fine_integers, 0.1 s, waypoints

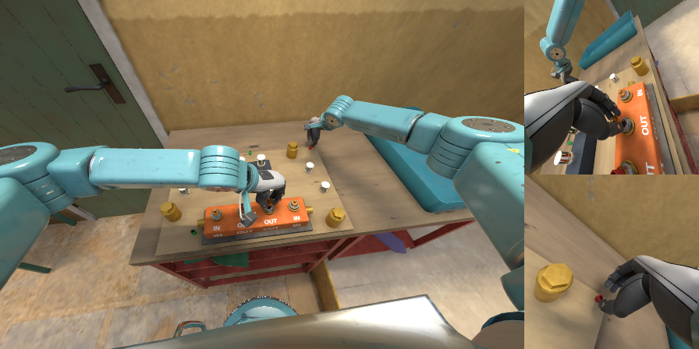R 688 -289 61, 0 0 -100, 99 -12 0, 24, tips 15 27 124, 24 66 125, 6 67 126. L 400 -63 114, 0 0 -100, -50 87 -1, 13, tips 15 -32 124, 24 -59 126, 6 -62 125. Base. Head -8 51. Camera 159 -10 536, 62 -8 -78, -13 -99 0
68823,-28882,6126,-23531,-20784,-29,2439,1511,2738,12393,2362,6645,12527,629,6709,12557,39965,-6278,11406,-8071,30331,-82,1291,1521,-3226,12433,2398,-5862,12556,648,-6172,12519,0,0,0,-1320,8928

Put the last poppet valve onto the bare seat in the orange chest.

68975,-29095,5154,-23422,-20905,-41,2407,1526,2723,12394,2360,6607,12525,637,6670,12516,39808,-6162,10363,-8071,30334,-77,0,1536,-3821,12277,2313,-5608,12476,637,-5794,12363,25,7,3,-1174,8849
